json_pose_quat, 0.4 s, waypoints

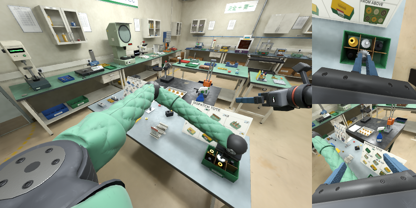R 673 -63 525, 56 63 -54, 76 -65 4, 110. L 648 -87 136, 34 -3 -94, -8 -100 0, 13. Base. Camera 138 49 758, 67 47 -57, 57 -82 -1
{"right": {"position": [0.673, -0.063, 0.525], "rotation": [0.186, -0.793, -0.377, -0.442], "gripper": 0.110}, "left": {"position": [0.648, -0.087, 0.136], "rotation": [0.007, 0.984, -0.039, 0.175], "gripper": 0.013}, "base": [0.000, 0.000, 0.000]}

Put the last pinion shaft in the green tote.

{"right": {"rotation": [0.186, -0.792, -0.377, -0.442]}, "left": {"position": [0.635, -0.160, 0.126], "rotation": [0.010, 0.983, -0.051, 0.176], "gripper": 0.000}}
